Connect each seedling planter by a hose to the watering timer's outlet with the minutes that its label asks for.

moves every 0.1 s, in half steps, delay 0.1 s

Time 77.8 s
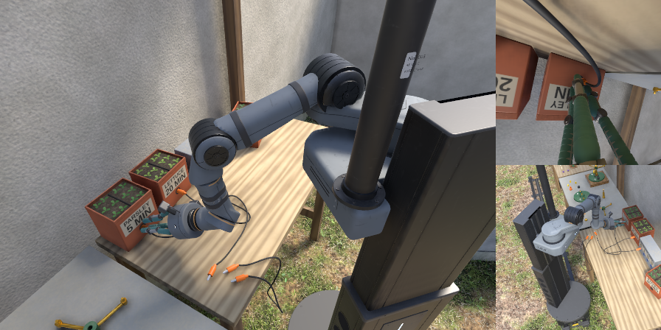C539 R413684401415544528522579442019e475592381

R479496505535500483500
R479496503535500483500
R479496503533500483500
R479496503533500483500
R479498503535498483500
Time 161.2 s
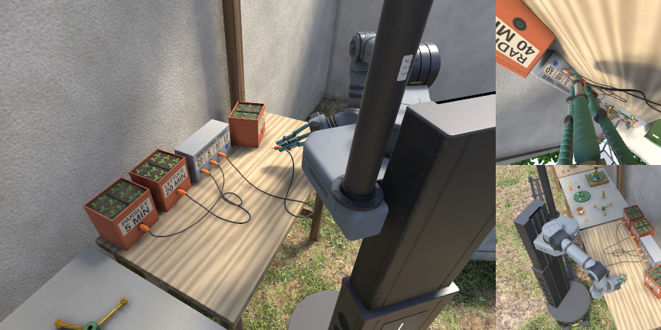C539 R525676495412547505546588486019e590582494

R528504606498508500500
R526504605498508500500
R522506605500508500500
R513510597500508500500
R482518574500508500500
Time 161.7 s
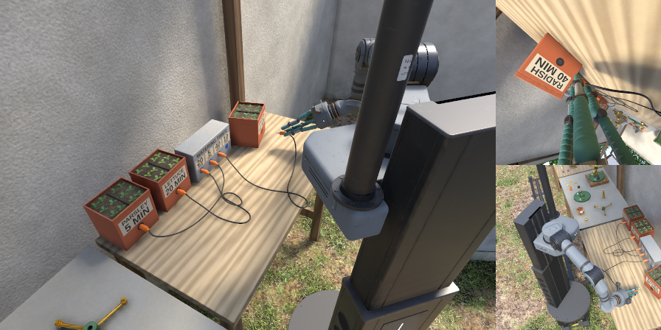C539 R532678523412547510545588482019e596587493

R454526550500506500500
R447526526
R461518514
R479510507
R493504503500502500500
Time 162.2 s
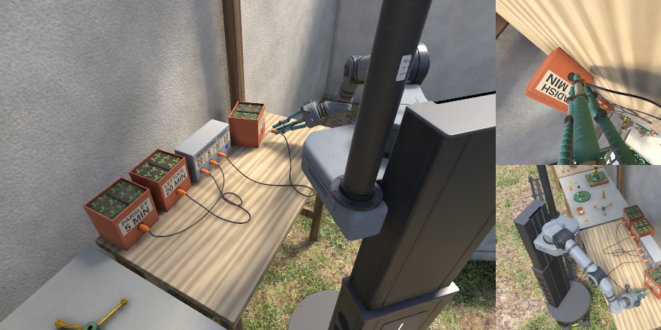C539 R523683533413547512545587481019e588599491

R498500500
hold
hold
hold
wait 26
R488504502501500506500
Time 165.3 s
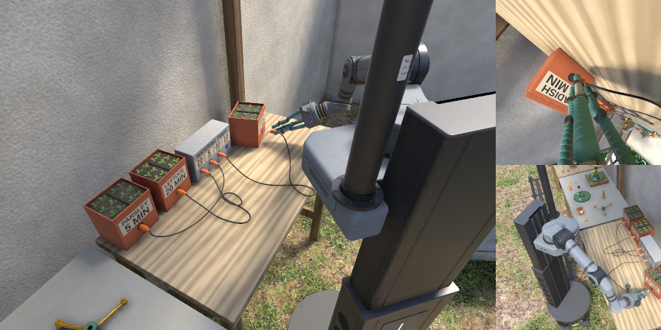C539 R523683533413547512544587480019e587599491

R475506504502498510500
R471506506502500510500
R477504507
R479500505
R481498507
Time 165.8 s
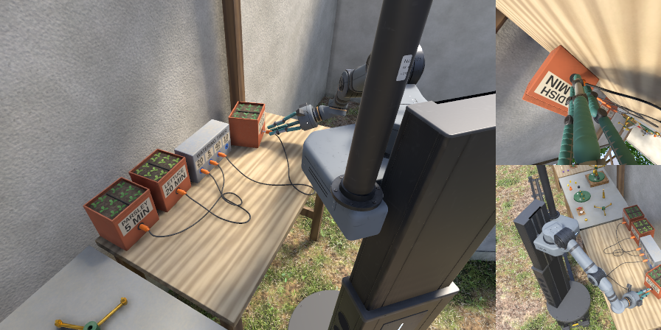C539 R517684534410541512539590481019e584609486

R479500505500498502500
R475500504502498502500
R469500505e478526482
R467500503504500503500e478518486
R467498503510500502500e484482514
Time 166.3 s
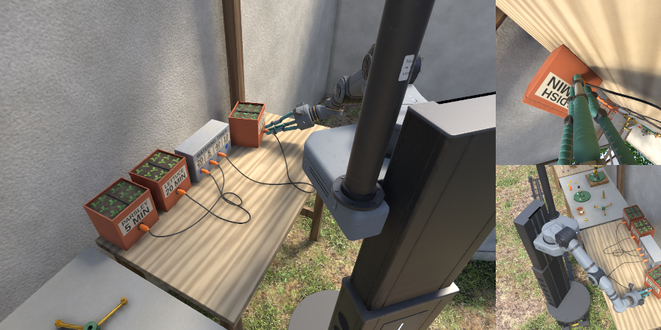C539 R514684535410541512539590482018e581614483

R467498501516500498500e489452535
R468498499519498497500e486452528
R468496497521496497500
R466496497527496496500
R464498495535496493500
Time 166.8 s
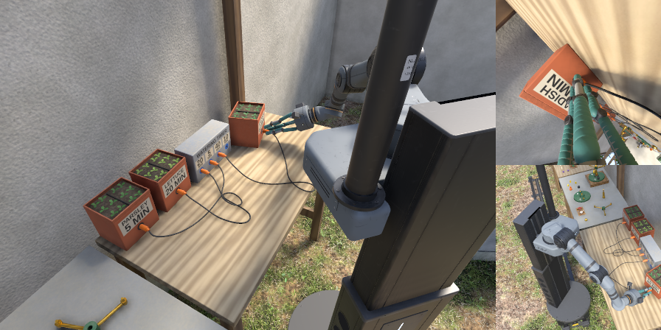C539 R514684535411542518541591493018e581605489

R464498495540494492500
R464498495540494492500
R464498495539492494500
R464498495539492494500
R465498493540492492500
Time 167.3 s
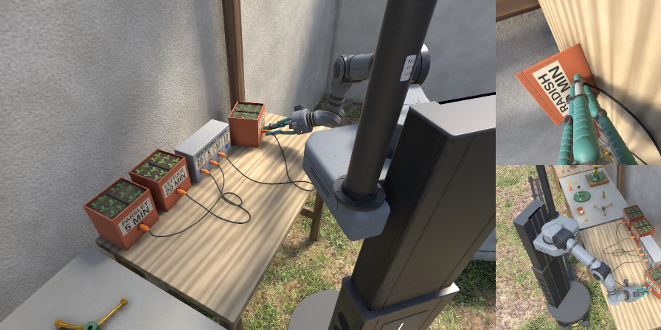C539 R513685535415541533549584523018e578598491

R465496493538492492500
R473498494525494496500
R481498495510494500500
R491500495502494500500
R499500494500496500500
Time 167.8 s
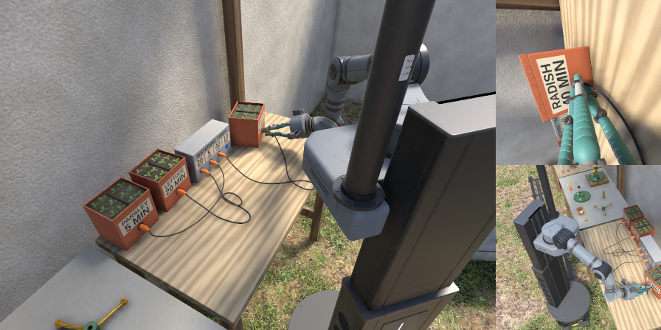C539 R513685534418537543554573542018e575599490

R501500492
R499500492498498498500
hold
hold
hold
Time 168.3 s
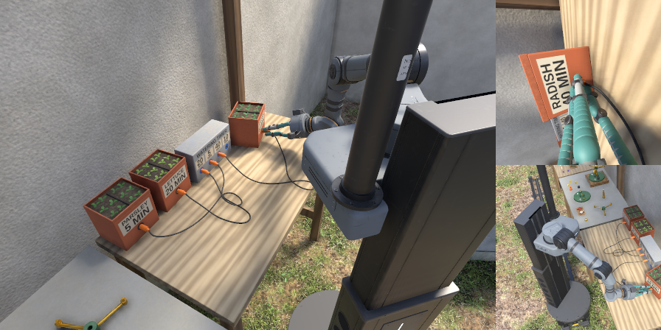C539 R513685534418538543555572542018e576599491

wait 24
R491500495500496500500
R482498497502494502500
R474498498
R468498499500494502500
R467496501487494506500
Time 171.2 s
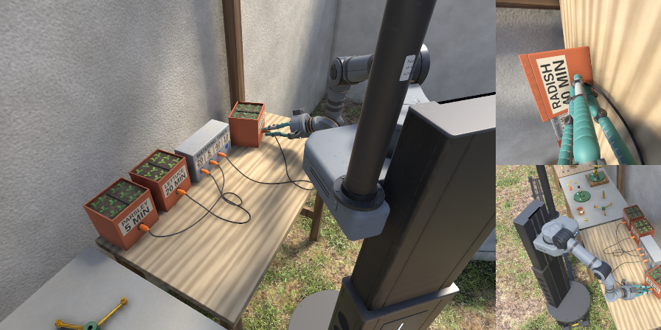C539 R513685534417537542554573542018e576599490

R467496501472494510500
R469496503466494511500
R469496503466496511500
R469498501468496511500
R469498501468498513500
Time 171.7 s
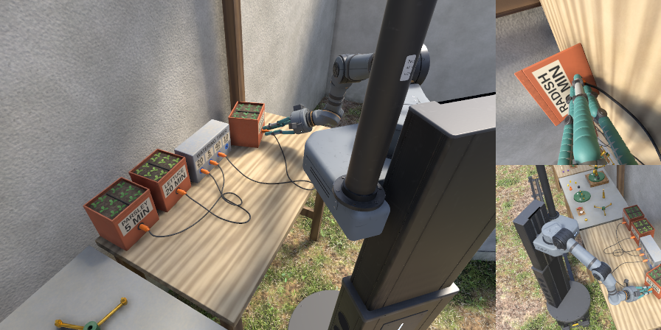C539 R513684535414542530549585519018e578598491

R469498501466498513500
R471498502468498511500
R478498501480498509500
R486500498491498505500
R495500495498500502500
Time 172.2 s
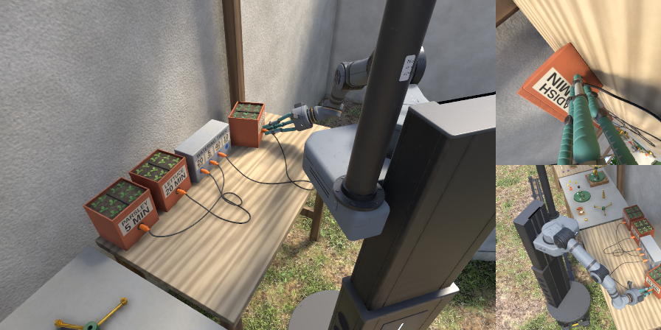C539 R513684536411542519542591496018e580603489

R503500494
hold
R503500494
hold
hold
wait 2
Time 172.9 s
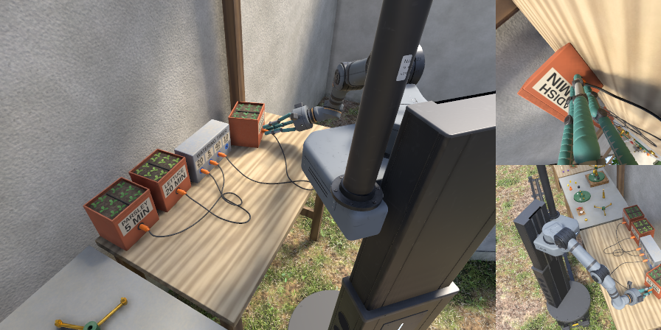C539 R513684536411542519542591496018e580603489

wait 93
R503500496
R499500496498498498510
R498500498498498498509
hold
R500500498500500500500
R502496500
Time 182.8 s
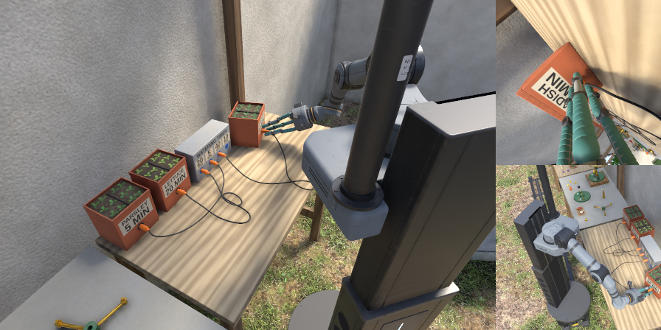C539 R512684535411543518543590496028e580603489

R515482496
R530466492500500500515
R540454488
R543450486500498500529
R543450486
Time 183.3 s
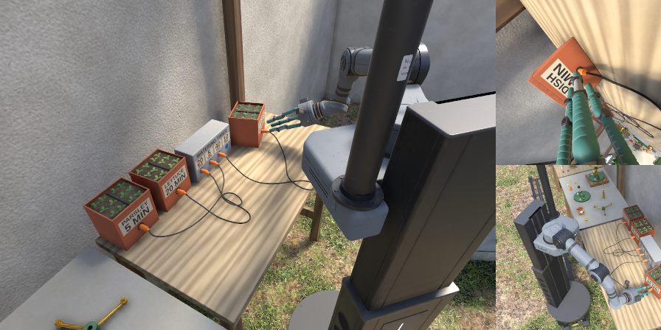C539 R519677533412543519543590496034e584593493

R543452486500498502534
R542454488
R542454488500498500532
R542452488
R540454488498500502523
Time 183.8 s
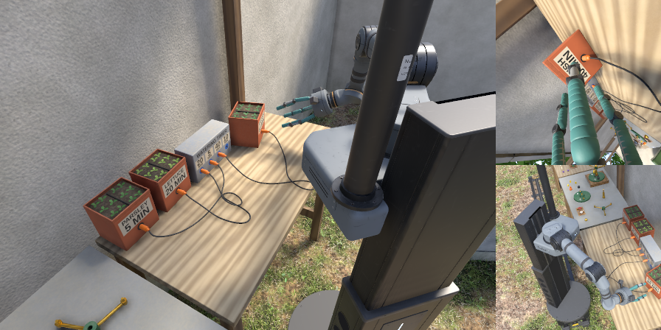C539 R531663530412543519543590496078e594578495

R534462489
R525472494500498500500
R514484498
hold
hold
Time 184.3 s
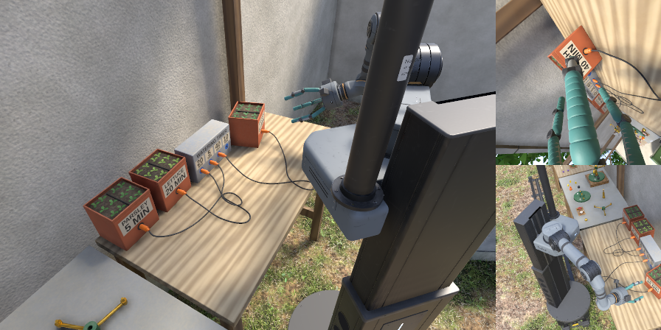C539 R538655529411543519543590496096e601568494

hold
R483502481500502500495
R466504460500504500487
R447506439500504500500
R435506425498504500485
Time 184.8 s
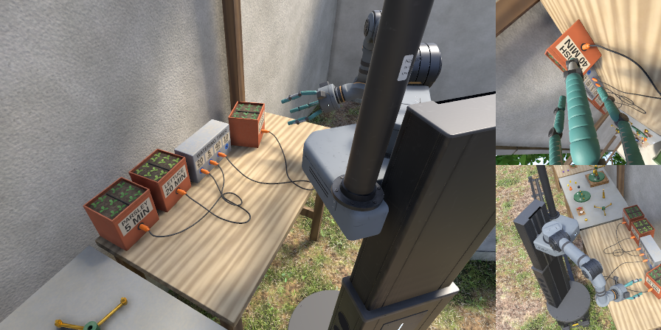C539 R533656523412543521542590495086e599567495

R428506418498504500500
R428504418498504500486
R430506418498506500500
R428506418498506500487
R427508420500506502500
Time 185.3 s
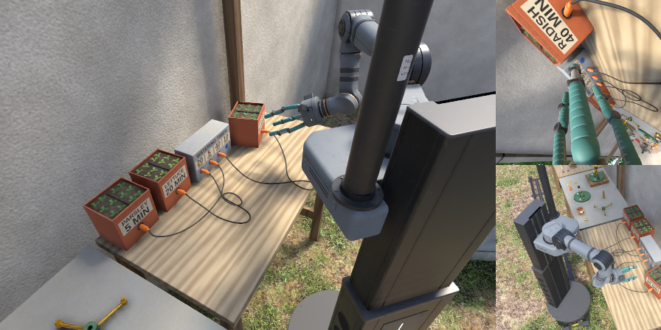C539 R514657501414544525543590491064e579566496

R429508420500504502489e385540484
R432508419498504500500e376544477
R430506418498506500490e372552476
R427506420498508500500e370560466
R425508420500506500492e372562452
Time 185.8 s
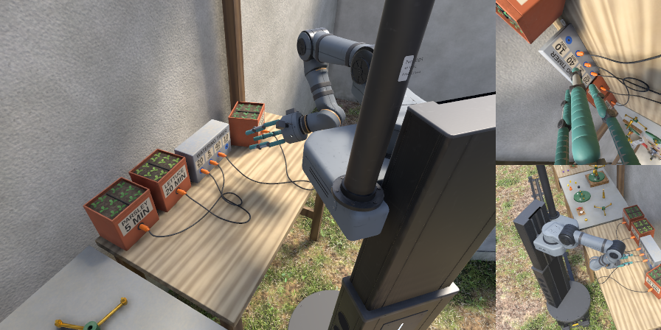C539 R495659478415545528544589488045e547578492

R428508418500506502500e384562442
R430506418500506502495
R430504418500506500500
R428506418500504500500
R428506416500504502500
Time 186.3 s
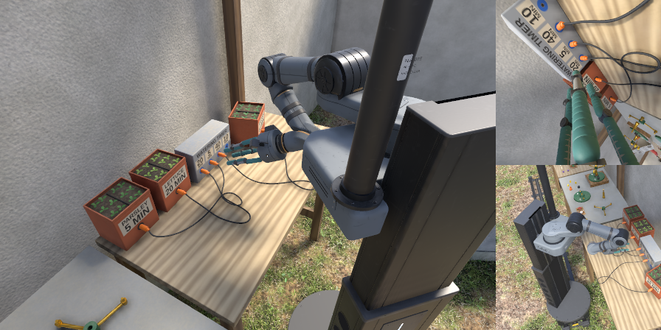C539 R476661456418546533544589485036e516591475

R430504416500506502496
R430504416500506500500e413472359
R428506416498504500500e410458347
R428506414498504500500
R428504414498506498500
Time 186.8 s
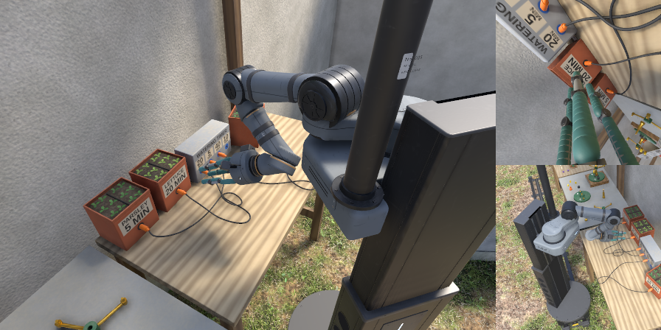C539 R456663433419546536543589482032e491586441

R428504414
R428504414500504500500
R428504414500506500500
R428504414498506498500e461472332
R429506412498506498500
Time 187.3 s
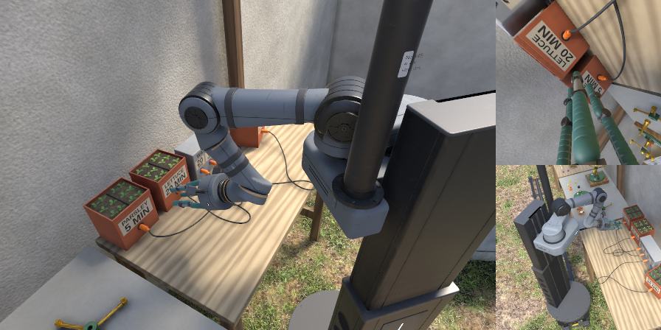C539 R437664411421547540542589480032e472577393

R432510419498506498500
R441524436498504498500
R457544463498504498500e494528444
R474548488
R485540504498502500500
